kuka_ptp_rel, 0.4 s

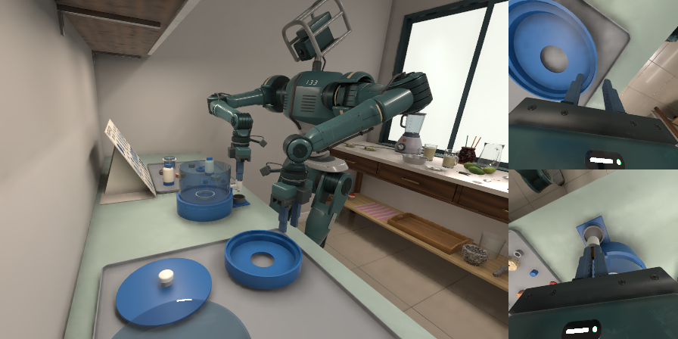R joints 78 14 -96 94 -102 83 -81, 412 7 112, 0 -1 -100, 31 95 -1, 6. L joints 96 54 -124 90 -86 61 -52, 476 341 85, 0 0 -100, -100 -8 0, 36. Torso joints 430. Base. Camera 920 743 407, -59 -75 -28, -79 60 6

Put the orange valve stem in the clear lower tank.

R: PTP_REL {A1 0.01, A2 0.00, A3 0.02, A4 0.05, A5 0.02, A6 0.01, A7 0.03}
R: GRIP(18.9)
